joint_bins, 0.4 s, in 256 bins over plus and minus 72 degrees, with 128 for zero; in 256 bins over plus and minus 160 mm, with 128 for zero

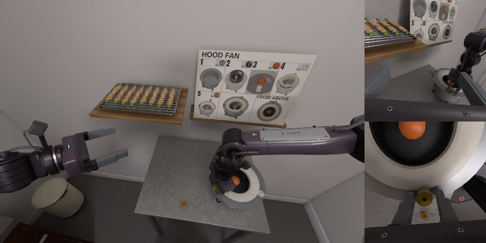R joints 90 39 -116 115 -67 -10 55, 380 -147 157, 0 0 -100, -95 -31 0, 34. L joints -19 34 45 141 -71 18 -111, 394 195 447, 56 -80 -22, -79 -60 14, 110. Torso joints 923. Base. Head 0 44. Camera 137 1 777, 72 0 -70, 0 -100 0

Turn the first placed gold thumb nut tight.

137 125 118 129 135 132 45 80 128 128 128 128 128 128 129 255 127 128 128 128 128 128
